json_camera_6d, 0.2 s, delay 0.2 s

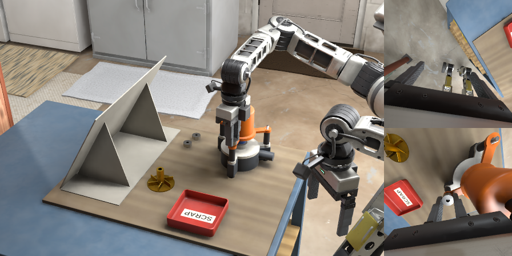R 114 31 1514, 1 85 52, 55 -44 71, 25. L 278 170 1109, 1 85 52, -31 -50 81, 110. Base. Camera 963, -1 -85 -52
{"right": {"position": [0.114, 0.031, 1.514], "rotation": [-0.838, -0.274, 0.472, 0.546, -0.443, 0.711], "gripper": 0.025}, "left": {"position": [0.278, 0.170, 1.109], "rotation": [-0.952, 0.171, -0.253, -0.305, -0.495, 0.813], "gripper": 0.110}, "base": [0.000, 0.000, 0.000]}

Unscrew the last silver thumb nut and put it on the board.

{"right": {"position": [0.114, 0.031, 1.515], "rotation": [-0.964, 0.153, -0.219, -0.266, -0.499, 0.825], "gripper": 0.000}, "left": {"position": [0.278, 0.170, 1.109], "rotation": [-0.952, 0.171, -0.253, -0.305, -0.495, 0.813], "gripper": 0.110}, "base": [0.000, 0.000, 0.000]}
